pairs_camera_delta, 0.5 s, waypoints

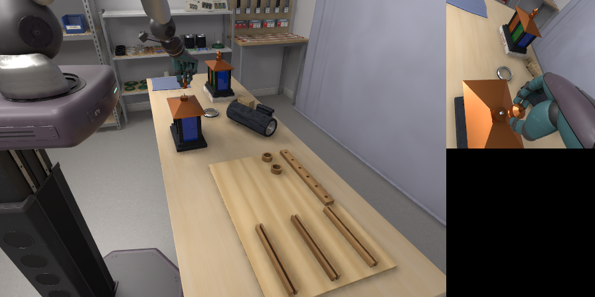R -149 -256 938, 0 82 57, 39 -53 76, 21, tips 15 29 124, 23 65 125, 6 64 125, -10 43 56, -22 42 51. Base. Camera 578, 1 -83 -56

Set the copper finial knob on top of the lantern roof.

position x=-7 y=+13 z=+18 rotation rx=+0.0 ry=-0.6 rz=-0.4 grip=-15 thumb thumb_x=+1 thumb_y=+12 thumb_z=-3 index index_x=-1 index_y=-6 index_z=-1 middle middle_x=+0 middle_y=-6 middle_z=-2 ring ring_x=-1 ring_y=+0 ring_z=-1 little little_x=+0 little_y=+0 little_z=+0 | base forward=+0 left=+0 turn_left=+0.0
